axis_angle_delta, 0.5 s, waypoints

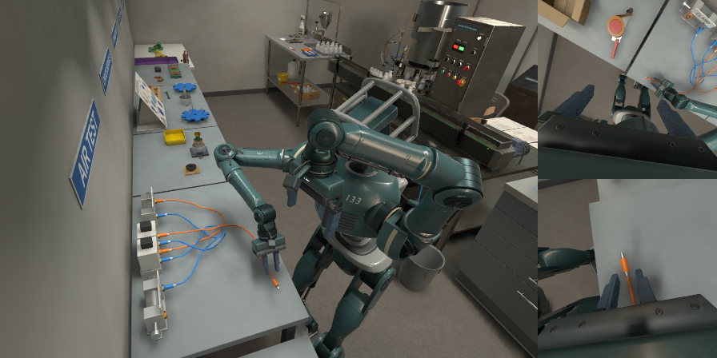R 315 -63 52, 10 41 -91, 98 -21 1, 28. L 392 140 501, 0 0 -100, 0 -100 0, 110. Base. Camera 777 482 952, -50 -64 -58, -81 59 5

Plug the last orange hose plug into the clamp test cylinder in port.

right position: 0.0 2.1 -3.9; rotation: 0.20 0.25 0.95 1.7
left position: 0.0 0.0 0.0
base: 0.0 0.0 0.0
